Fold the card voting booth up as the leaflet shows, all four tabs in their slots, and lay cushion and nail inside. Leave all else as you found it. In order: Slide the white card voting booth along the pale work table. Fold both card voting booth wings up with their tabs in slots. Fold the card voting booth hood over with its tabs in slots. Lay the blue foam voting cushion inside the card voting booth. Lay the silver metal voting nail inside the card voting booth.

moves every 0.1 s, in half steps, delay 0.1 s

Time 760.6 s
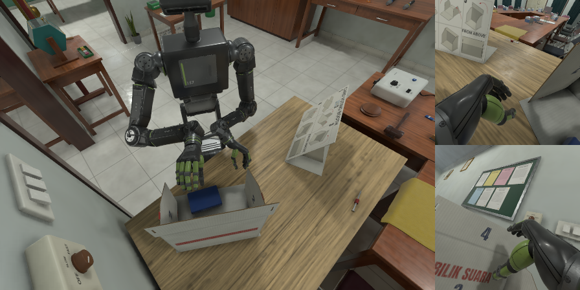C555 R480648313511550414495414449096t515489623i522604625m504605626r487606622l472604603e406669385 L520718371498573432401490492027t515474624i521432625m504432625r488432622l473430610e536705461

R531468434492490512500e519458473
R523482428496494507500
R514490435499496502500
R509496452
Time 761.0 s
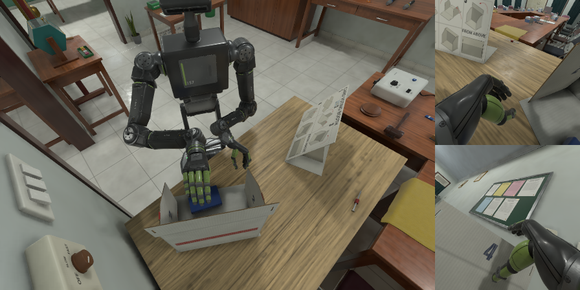C555 R486642297512547413507412453096t515488623i522606624m504606626r487607622l472605602e411662380 L520718371498574432401490492027t515474624i521432625m504432625r488432622l473430610e536705461

R504498476
hold
hold
hold
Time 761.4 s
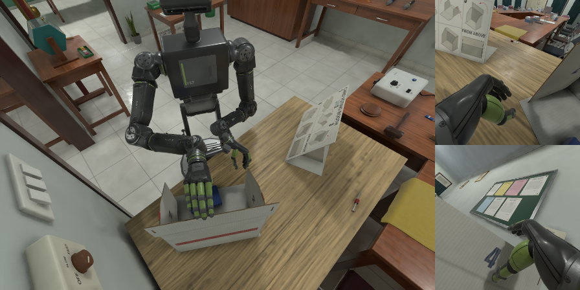C555 R487642293513547413507412453096t515488623i522606624m504606626r487607622l472605602e412661380 L520718371498573432401490492027t515474624i521432625m504432625r488432622l473430610e537705461

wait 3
R499498502
hold
hold
R500516494
R502534488
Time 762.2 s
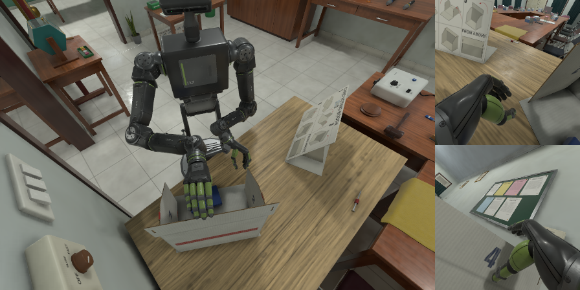C555 R487643292513547413506412453096t515488623i522606624m504606626r487607622l472605602e413662380 L520718371498573432401490492027t515474624i521432625m504432625r488432622l473430610e537705461

R501544496
R499544508e494518511
R495536528
R494526546i499498501
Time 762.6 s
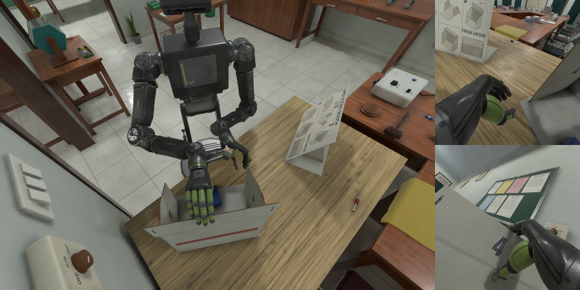C555 R487651292513547413506412454096t515488623i522609623m504606626r487607622l472605602e411666382 L520718371498573432401490492027t515474624i521432625m504432625r488432622l473430610e537705461

R492528550i499494502
R493532548i499491503r501498500
R494542546i499489504r501497501
R493550542i499488505r501496501e479524519
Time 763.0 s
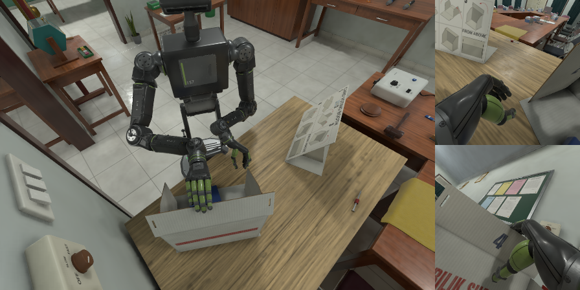C555 R485655303513546412506411455096t515488623i521613621m504606626r487609621l472605602e407671386 L520718371498573432401490492027t515474624i521432625m504432625r488432622l473430610e537705461

R494554538i500487505
R493554534i500487505
R495552530i500487504
R496550524r500501500
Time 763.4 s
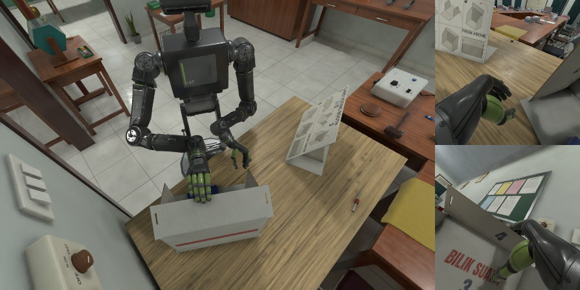C555 R484666312513546412506411454096t515488623i521603625m504606626r488605622l472605602e404677391 L520718371498573432401490492027t515474624i521432625m504432625r488432622l473430610e536705461

R498544518
R498538514i501499500
R499530510i501502500
R499526508i501504499e496504505
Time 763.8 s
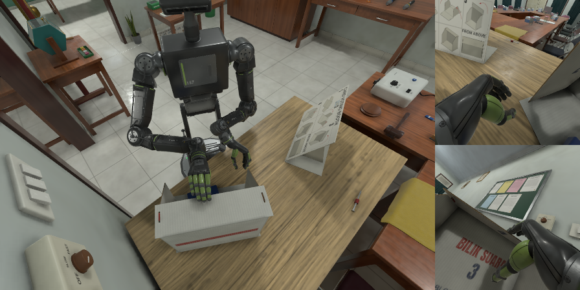C555 R484672315513546412506411454096t515488623i521598626m504606626r488607622l472605602e403680394 L520718371498573432401490492027t515474624i521432625m504432625r488432622l473430610e536705461

R500526506i501503499
R499522504
R501526504
R501528504
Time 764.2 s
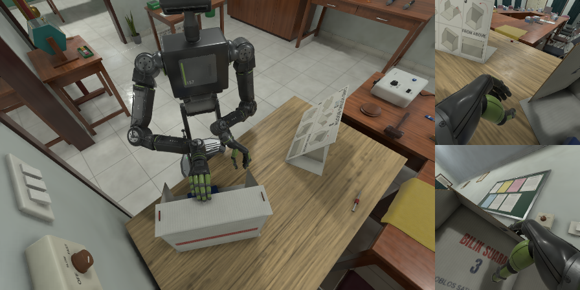C555 R483676316513545412506411455096t515488623i521610623m504611625r488610621l472605602e403681395 L520718371498573432401490492027t515474624i521432625m504432625r488432622l473430610e536705461

R501524504i500491503m500493501r499496501
Ri500489504m500490501r499494502
Ri500487505m500488502r499492502
Ri500486505m501487502r500491502
Ri500484505m501485502r500490503
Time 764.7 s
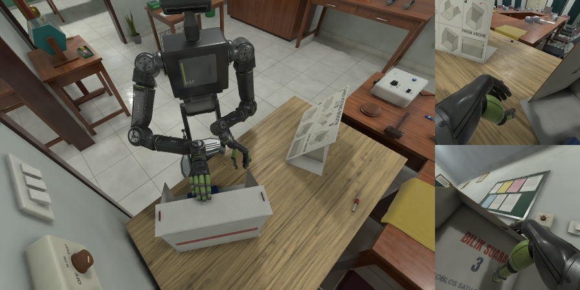C555 R483677316513545412506411456096t515488623i521612622m504613624r487611620l472605602e403681395 L520718371498573432401490492027t515474624i521432625m504432625r488432622l473430610e536705461

Ri500484505m501485502r500490503 Lt500507502i500490501m500496501r500499500
Ri500483506m500484503r500489503 Lt499527501i500470498m500481501r499488501l499495500
Rm500484503 Lt500548492i500453490m500462496r499471499l498480498
Ri500482506m500483503r500489503 Lt500550484i500451482m500449487r500453491l497466491
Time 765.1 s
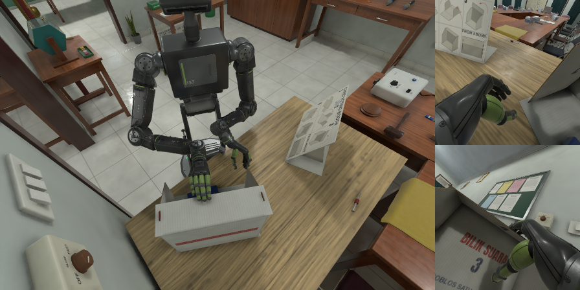C555 R483676316513545411506410456096t515488623i521610623m504611624r488610621l472605602e403681395 L520718371498573432401490492058t514490626i521412625m504421626r487425622l472427610e536705461

Rm500482502r500489503 Lt499536482m500457483r501451482l496458480
Ri500482505m500482502 Li500484490l499469481
Ri500482505r500490502 Lt501507493m500490493l501483487
Rm501483502 Lr500495496l501492492
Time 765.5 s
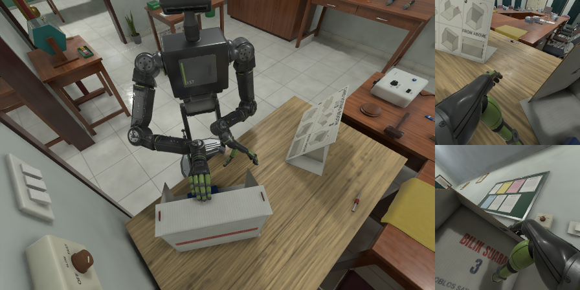C555 R483675316513544411506410456096t515488623i521607624m504608625r488607622l472605602e403681395 L520718371498573432401490492096t514534608i521371608m504371610r488372606l469382591e536705461

R501526504 Ll500496495
R500512506 Ll500496496
R499494510 Ll500497497
R496480511r499494501
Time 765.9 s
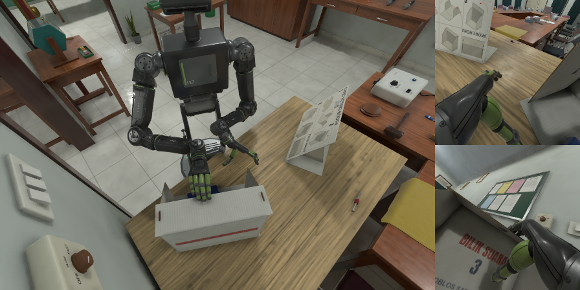C555 R483674316513545412506411455096t515488623i521603625m504604626r488603622l472605602e402681395 L520718371498573432401490492096t515536606i521370607m504370608r488369604l470376584e536705461

R492470512m500489500r499498501e488488492
R473466519502498501500i499495501m499495500r500505499e468484496
R454468527500496500500i499503499m499506499r501507499e445486508
R435476538500494500500i500513497m500512499r501507498e426486521
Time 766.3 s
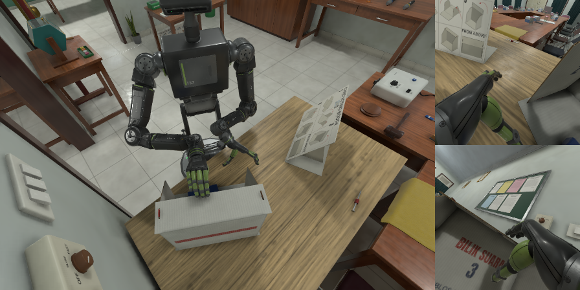C555 R478668320514547413507412454089t515488623i521590628m504594626r487603623l472605602e395678395 L520718371498573432401490492096t515536606i521370607m504370608r488369604l469375583e536705461

R425484552500494500500i500515496m500512499r500504499e412484531
R422490559500494500500m500508499e409482540
R425494564500494500500i500506498e409478549
R429496565500494500500e412468552
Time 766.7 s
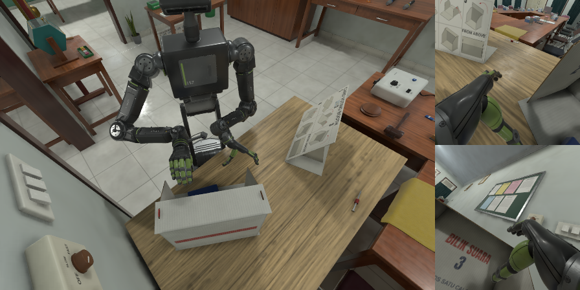C555 R461666332518547414510412454096t515488623i521603625m504606625r487607622l472605602e375674403 L520718371498573432401490492096t515536606i521370607m504370608r488369604l469375583e537705461

R429498565500494500500e413460554
R427498565500494500500e414448559
R427498563500494500500e417436562
R433496558500496500500e427428557 L501498503
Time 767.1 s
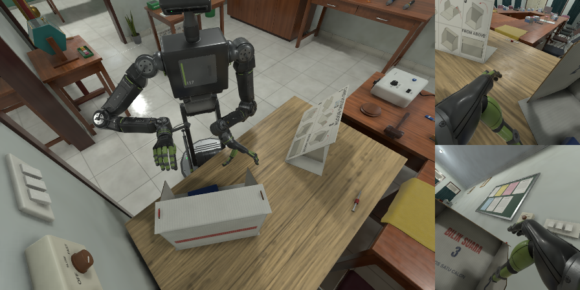C555 R447666345522547415512412454096t515488623i521604625m504606625r487607622l472605602e356663416 L520718371498573432401490492096t515536606i521370607m504370608r488369604l469375583e537705461

R441498553500496500500
R456498540500496500500
R470498528
R487498515
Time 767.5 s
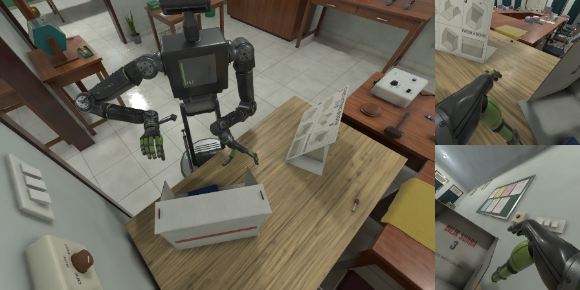C555 R434665355525547415513412455096t515488623i521604625m504606625r487607622l472605602e346649425 L520718371498573432401490492096t515536606i521370607m504370608r488369604l469375583e537705461

R496498505500500500500
hold
R502498501
hold
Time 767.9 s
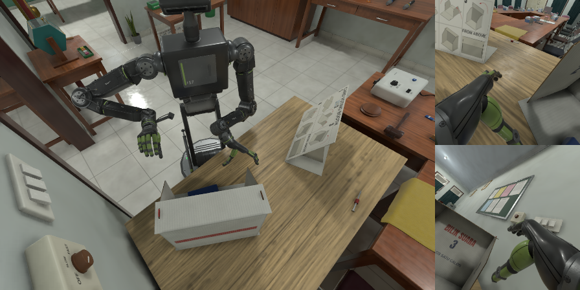C555 R434665356525547415513412455096t515488623i521604625m504606625r487607622l472605602e346648425 L520718371498573432401490492096t515536606i521370607m504370608r488369604l469375583e537705461

hold
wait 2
L486498491501512498500i500501501r500501501l500501501
L466500481504526495500t500498502m500501501r500503503l501503503
L452500472504538493500t500495504i500504503m500502501
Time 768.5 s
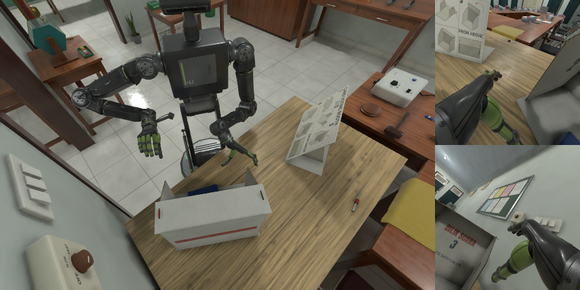C555 R434665356525547415513412455096t515488623i521604625m504606625r487607622l472605602e346648425 L516718369493574434400492501096t515536607i521371608m504370608r488370605l470376585e537704460

L441498467505546491500t500497503i500505504m500505504r500503504l501502503e512490468
L437498461507550492500t500496503i500504503m500502501r500503503l501502503e515488461
L436498456507552492500t500488507i500508504m500504502r500505504l501503504e512486457
L437498453507554492500t500497503i500503503m500504504e513482454
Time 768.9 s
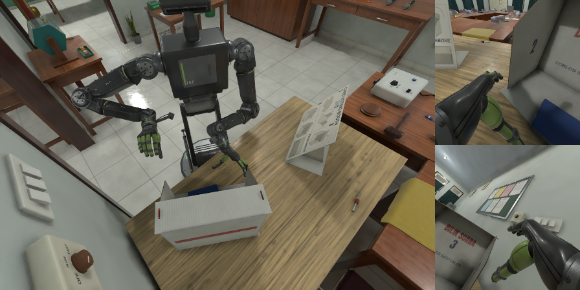C555 R434665356525547415513412455096t515488623i521604625m504606625r487607622l472605602e346648425 L499719359473579445409498542096t515527613i521379613m504375611r488376610l471380589e539702452

L440498451507554492500t500499502i500503503m500503504r500504503l501504504e514478450
L442498450507554492500m500503504e513476447
L445498449507554492500t500500501i500504503m500505504r500504503l501504503e510472442
L448498446507554492500t500498501i500503502l500502502e509466438
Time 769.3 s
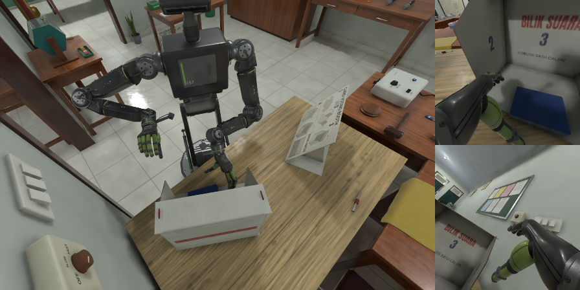C555 R434665356525547415513412455096t515488623i521604625m504606625r487607622l472605602e346648425 L488719350461583461429501571096t515528614i521380615m504378616r488379613l472383593e542697440

L450496446507554492500t500496502i500504503m500505503r500504503l500502502
L453494449506550494500t500496502
L458496455504544493500t500497502l500502502
L469496467504534495500t500495502i500503501m500501500
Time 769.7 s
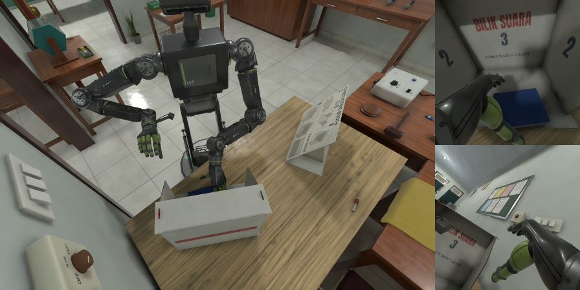C555 R434665356525547415513412455096t515488623i521604625m504606625r487607622l472605602e346648425 L477719339456588480461501592096t515523617i521384618m504383619r488383616l472385595e542688427

L478496478503524497500t500489504i500508503m500504501
L489496488t500500501i500501500m500501501
Lt500498501i500501501
L501496503t500506498i500496498
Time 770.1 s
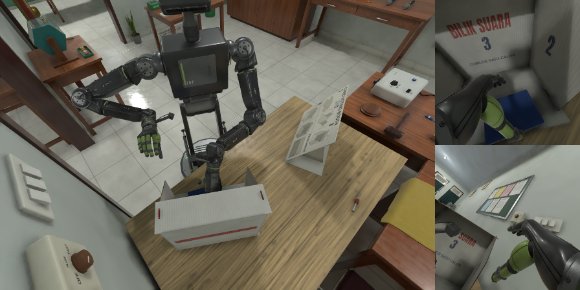C555 R434665356525547415513412455096t515488623i521604625m504606625r487607622l472605602e346648425 L473719336456589487471500596096t515519619i521387619m504385620r488383616l472386595e540685423

Lt500503498m500499500
hold
Li500499500
hold
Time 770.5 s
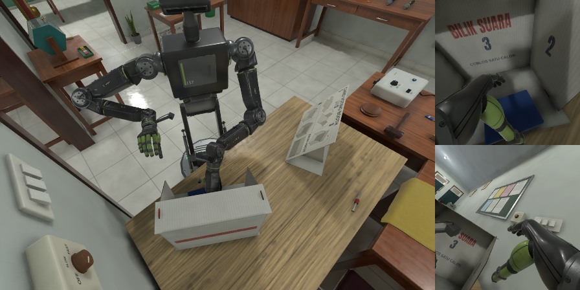C555 R434665356525547415513412455096t515488623i521604625m504606625r487607622l472605602e346648425 L473719336455588486470500596096t515522617i521385619m504384620r488383616l472386595e540685423

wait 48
L503514505500504500500
L504530508500506500500
L504536508500504500500
L504532506e503504505
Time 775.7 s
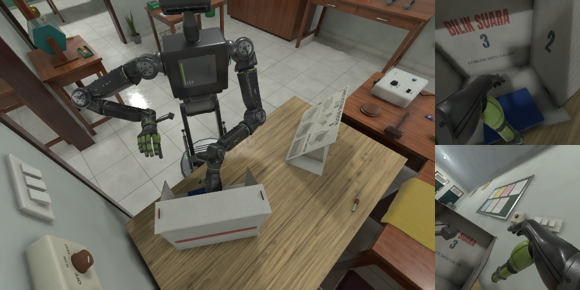C555 R434665356525547415513412455096t515488623i521604625m504606625r487607622l472605602e346648425 L474724337455589488473500596096t515522617i521385619m504384620r488383616l472386595e541687424

L503528505500502500500
L503526503t500496503i500504503m500505503r500505503l500505503
L501526503
L501522503i500504502m500504502
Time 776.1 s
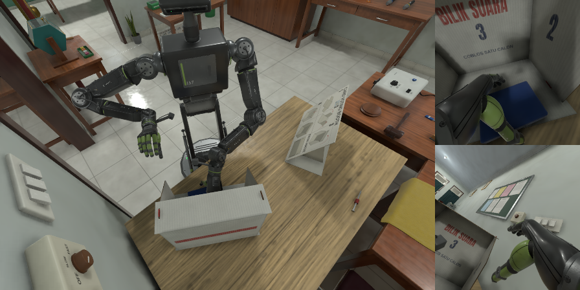C555 R434665356525547415513412455096t515488623i521604625m504606625r487607622l472605602e346648425 L474730337455589488474500597096t515520619i521386620m504386621r488385617l472389598e540688425

L501512503t500499500l500500501
Lt500499500
hold
Lt500496502i500505503m500506503r499506503l500505504
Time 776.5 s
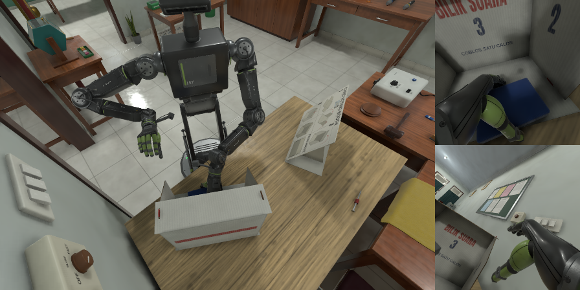C555 R434665356525547415513412455096t515488623i521604625m504606625r487607622l472605602e346648425 L474733337455589488474500597096t515518620i521389621m504389623r489387618l472390599e540688426

Lt500489504i500511504m500512502r499512503l500511507
Li500512503m500512502r499512503
Lt500491503i500509502m500506501r499512502l500503502
Lm500503501l500503502
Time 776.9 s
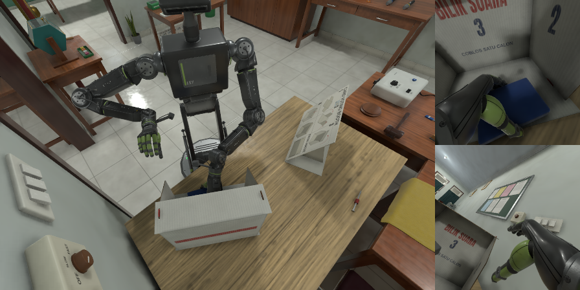C555 R434665356525547415513412455096t515488623i521604625m504606625r487607622l472605602e346648425 L474732337455589487474501597095t516511623i521400625m504400625r489394620l472399604e540688426

Lt499494501m500502500
Lt499502499i500503500m500501500r499511501l501507503
Lt499493502i500511501m500507500r499515501l501509504
L501502504t500483504i500515501m500510500r499515501l501509504
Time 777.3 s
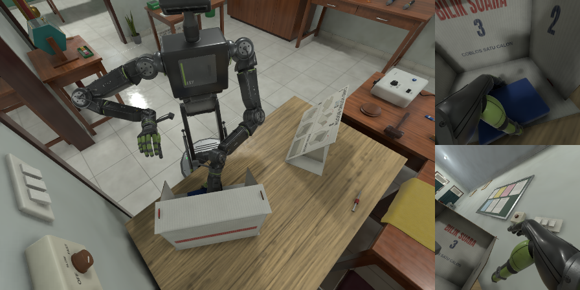C555 R434665356525547415513412455096t515488623i521604625m504606625r487607622l472605602e346648425 L474732337455589487474501597094t516511623i521402625m504402625r489399620l472403606e540688425

L501500504t500479505i500514501m500509500r499512501
L501496504t500481504i500511500m500506500l500505502
L501486504t499484503m500504500r499506501l500504501
L499476504
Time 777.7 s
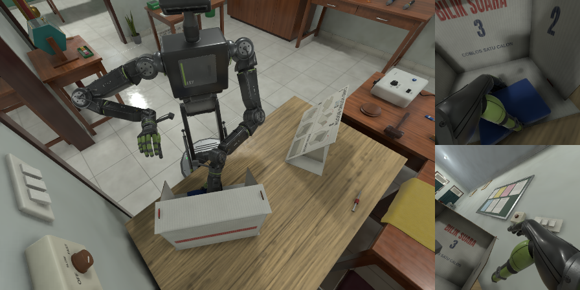C555 R434665356525547415513412455096t515488623i521604625m504606625r487607622l472605602e346648425 L474731337455589488474500597076t516503626i521412626m504410626r488410621l472409609e540688425

L499472502t499486502i500507500m500504500r500504500l501503500
L502474501
L502484501t499487501
L502492501i500507500
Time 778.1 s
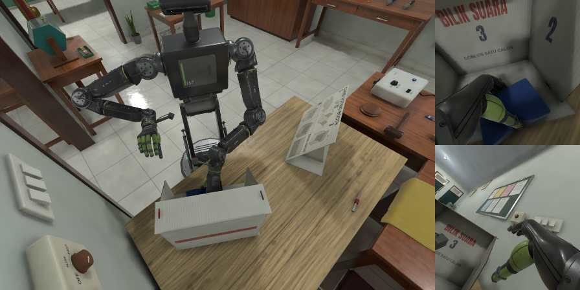C555 R434665356525547415513412455096t515488623i521604625m504606625r487607622l472605602e346648425 L474727337455589488474500597072t517499626i521413626m504412626r488412621l472412609e541687425

Lr500503500
Lt499488500m500503499r500504500l500502501
Li500507499
Lt499487500m500503499l500503500
Li500508499m500504499r500504500l500504500
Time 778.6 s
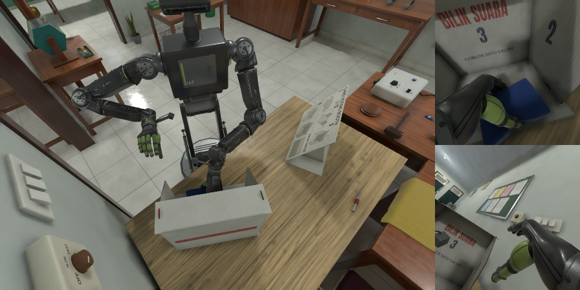C555 R434665356525547415513412455096t515488623i521604625m504606625r487607622l472605602e346648425 L474726337455589488474500597069t517498626i521415625m504413625r488414621l472413609e541687424

L503498503t499491500i500506500m500503500r500505500
Lt498495500i500504500l501503500
Lt498496500i500503501r500505500l501503500
Lt498496500i500502500m500501500
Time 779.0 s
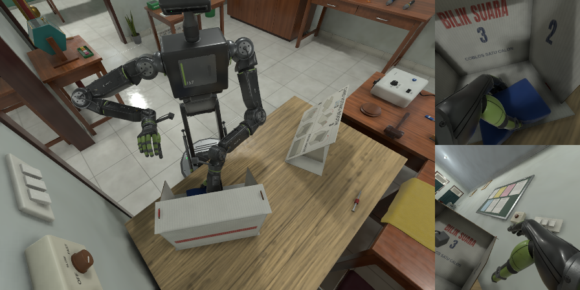C555 R434665356525547415513412455096t515488623i521604625m504606625r487607622l472605602e346648425 L474726337455589488474500597071t517501625i521416625m504414625r488416621l472416609e541687425

Lt499496500i500502500
Lt499496500
Lt499495501i500501500m500500501
Lt499495501
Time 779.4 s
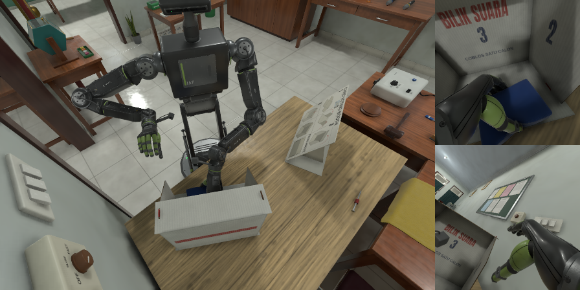C555 R434665356525547415513412455096t515488623i521604625m504606625r487607622l472605602e346648425 L474726337455589488474500597079t516508624i521414625m504413626r488417622l472417609e541687425

hold
Lm500501499
Lt499494501
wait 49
L500498479497504501500
L501500456499508502500
L502498442500510500500
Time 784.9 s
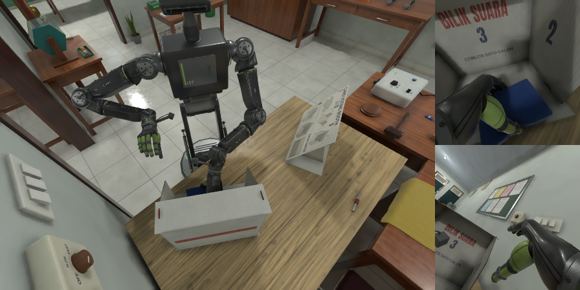C555 R434665356525547415513412455096t515488623i521604625m504606625r487607622l472605602e346648425 L474727334454588489476500597080t516508623i521413625m504413625r488417622l472417609e540685422

L500498435500510500500
L499500437500512500500e465452451
L499500443500510500500e465446451
L504504455498508499500e467450460
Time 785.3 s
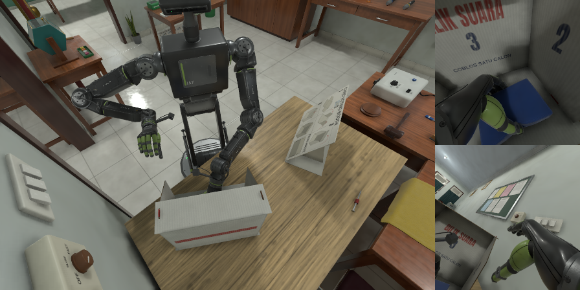C555 R434665356525547415513412455096t515488623i521604625m504606625r487607622l472605602e346648425 L474727320454588493485499599080t516508623i521413625m504413625r488417622l472417609e532675411

L505508470e471464474
L504514487498502499500e476478484
L501518498e482490492
L502514501e487496496
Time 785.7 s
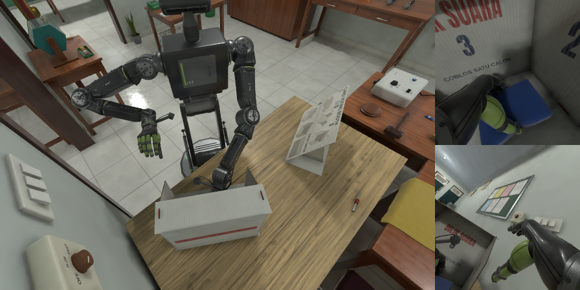C555 R434665356525547415513412455096t515488623i521604625m504606625r487607622l472605602e346648425 L474731314454588494488500599080t516508623i521413625m504413625r488417622l472417609e528669407

L501510503e489496496
hold
hold
R502500501
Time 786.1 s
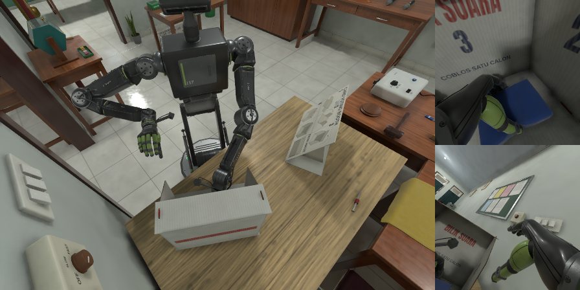C555 R434665356525547415513412455096t515488623i521604625m504606625r487607622l472605602e346648425 L474732314454588494488501599080t517509623i521413625m504414625r488418621l472417609e527668407

hold
hold
hold
R502498501 L501498503500500500500
hold
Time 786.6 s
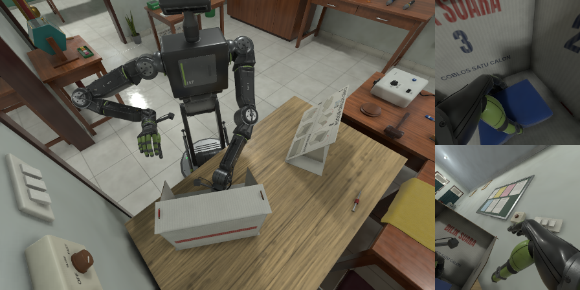C555 R434665356525547415513412455096t515488623i521604625m504606625r487607622l472605602e346648425 L474732314454589493488501599080t517509623i521413625m504414625r488419621l472417609e527668407

hold
hold
hold
L501496503500500500500
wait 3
Lt498494501i500501500m500499500r499500500l500499500
Lt498498500i500493500m500492500r500491501l500492498
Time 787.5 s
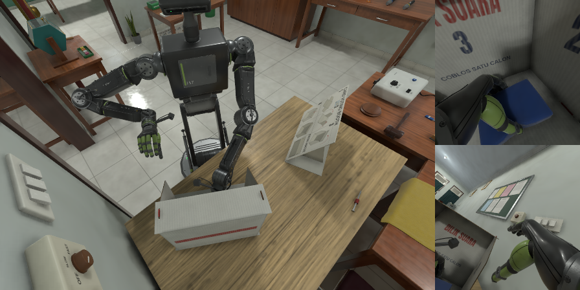C555 R434665355525547415513412455096t515488623i521604625m504606625r487607622l472605602e346648425 L474732314454589493488501599081t516508623i521413625m504412625r487417621l472416609e527668407

Lt499504499i501483499m500483500r500483500l500483495
Lt499506499i501482498m500480499r500480499l501483494
Lt499506498i501485496m500485498r500483498l501486494
Lt499504499i500493498m500493499r500488498l500490495
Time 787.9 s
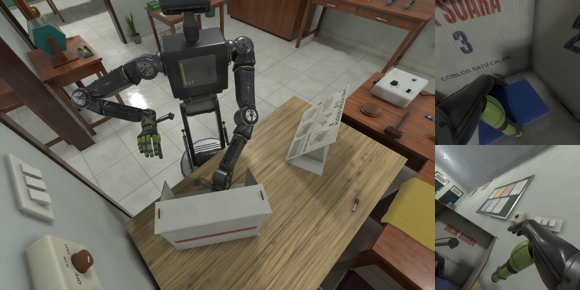C555 R434666355525547415513412455096t515488623i521604625m504606625r487607622l472605602e346648425 L474732313454589493488501599096t515514622i521393623m504393624r487396621l473397603e527668407

Lt500501499i500498499r500494499l499496497
hold
L501492504t500499500
L503480505501500503500e514490494
